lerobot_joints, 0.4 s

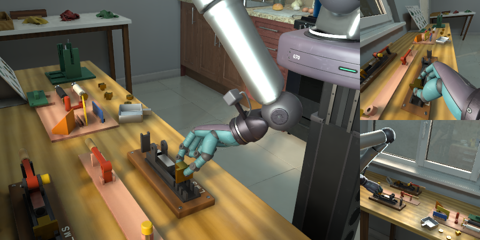R joints 26 79 29 126 44 -90 50, 423 -93 917, 67 -9 -74, -14 -99 0, 10, tips 16 30 124, 17 64 125, 6 45 63, -10 42 56, -22 42 51. Torso joints 860. Camera 820 396 1331, -56 -71 -43, -79 62 0
{"j1.pos": 26.3, "j2.pos": 78.8, "j3.pos": 29.1, "j4.pos": 126.4, "j5.pos": 44.4, "j6.pos": -89.5, "j7.pos": 49.9, "grip.pos": 10, "thumb_x.pos": 15.8, "thumb_y.pos": 29.6, "thumb_z.pos": 123.9, "index_x.pos": 16.5, "index_y.pos": 64.0, "index_z.pos": 125.2, "middle_x.pos": 6.2, "middle_y.pos": 44.5, "middle_z.pos": 62.9, "ring_x.pos": -10.4, "ring_y.pos": 42.3, "ring_z.pos": 55.9, "little_x.pos": -21.9, "little_y.pos": 41.6, "little_z.pos": 51.2, "t1.pos": 859.7}

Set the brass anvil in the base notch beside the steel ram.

{"j1.pos": 26.7, "j2.pos": 79.2, "j3.pos": 30.3, "j4.pos": 125.5, "j5.pos": 46.0, "j6.pos": -88.8, "j7.pos": 50.0, "grip.pos": 0, "thumb_x.pos": 19.5, "thumb_y.pos": 53.5, "thumb_z.pos": 114.9, "index_x.pos": 19.7, "index_y.pos": 39.1, "index_z.pos": 115.1, "middle_x.pos": 6.2, "middle_y.pos": 44.6, "middle_z.pos": 62.8, "ring_x.pos": -10.6, "ring_y.pos": 42.6, "ring_z.pos": 55.6, "little_x.pos": -21.3, "little_y.pos": 40.8, "little_z.pos": 51.4, "t1.pos": 859.7}
